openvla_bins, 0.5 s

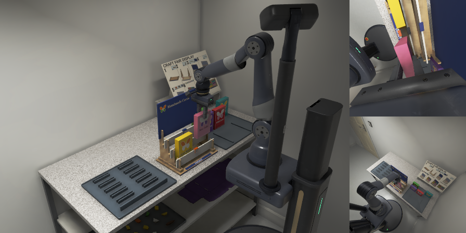R 143 -7 1670, 2 88 47, -70 -32 64, 27. Base. Camera 1821, -2 -89 -46

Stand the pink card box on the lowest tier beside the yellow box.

128 148 140 128 128 128 2 128 128 128
